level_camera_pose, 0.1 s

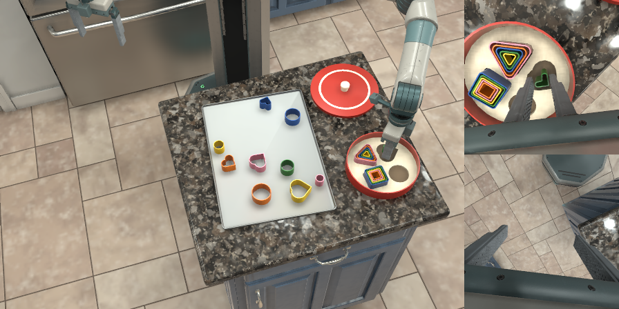R -478 1246 1241, 0 100 0, 94 0 -33, 128. L 395 1449 915, 0 100 0, 50 0 87, 31. Base. Camera 1481, -5 84 53, 100 6 0
R381812560500600500594500467128 L599862479500600500550500587031 B500500500

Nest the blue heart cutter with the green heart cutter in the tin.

R380812560500600500594500467128 L599859479
